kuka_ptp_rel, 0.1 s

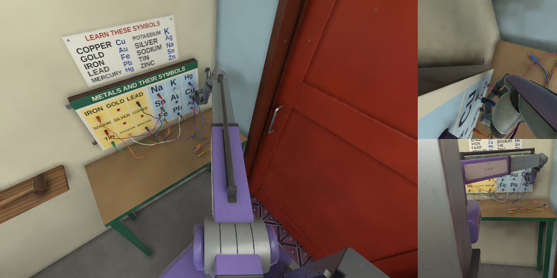R joints 43 89 297 34 -83 72, 743 -441 189, 58 74 -35, 0 -43 -90, 0, tips 17 40 103, 19 62 104, 7 32 70, -8 29 64, -17 31 57. Torso joints 656. Base. Camera 13 115 855, 48 -46 -74, -69 -72 0

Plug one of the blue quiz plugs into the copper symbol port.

PTP_REL {A1 -0.19, A2 0.11, A3 1.1, A4 -0.60, A5 -0.13, A6 0.96}
GRIP(0.2)
SET_thumb({thumb_x 0.6, thumb_y 1.6, thumb_z -0.7})
SET_index({index_x 0.6, index_y -1.7, index_z -0.8})
